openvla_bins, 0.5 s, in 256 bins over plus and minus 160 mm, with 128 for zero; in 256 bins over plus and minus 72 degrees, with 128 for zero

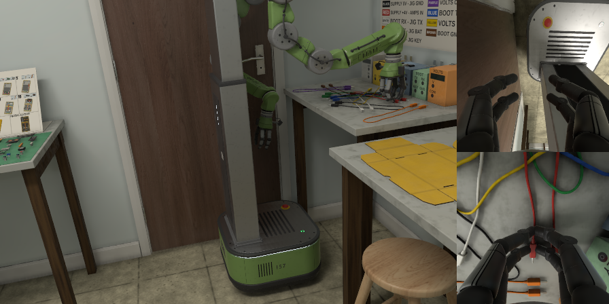R 664 -218 1650, 10 93 36, 90 -24 37, 0, tips 18 -1 147, 18 7 147, -18 10 146, -18 -11 145. L 169 -38 2077, -14 94 30, 19 33 -93, 50, tips 18 33 146, 18 -33 146, -18 -33 146, -18 33 146. Base. Camera 1305, -10 -93 -35

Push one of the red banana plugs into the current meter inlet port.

124 93 129 126 114 123 0 128 128 128 128 128 128 128 128 128 128 128 128 128 128 128 128 128 128 102 128 128 128 128 128 128 128 128 128 128 128 128 128 128 128
